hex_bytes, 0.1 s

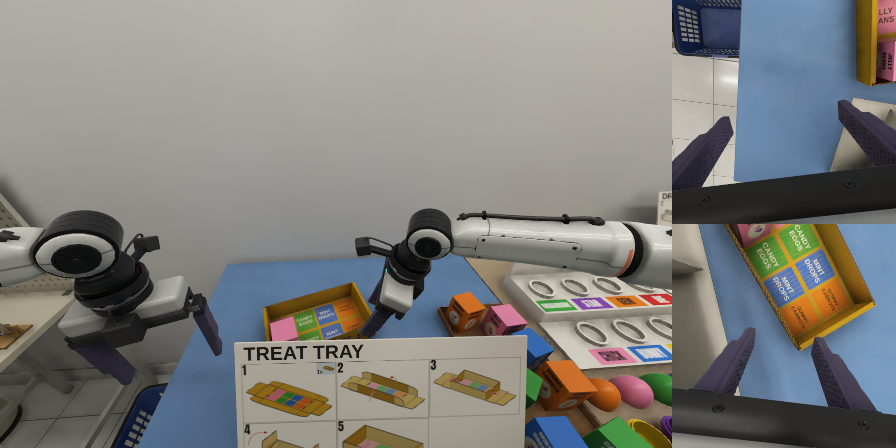R 79 444 313, -24 96 14, 32 -6 95, 69. L -286 415 203, 0 100 0, 94 0 34, 128. Base. Camera 1377, 0 54 84, 100 0 0

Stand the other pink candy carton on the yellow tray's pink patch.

6CA8BF7BD7B481E92376A800800800800800800009800800800
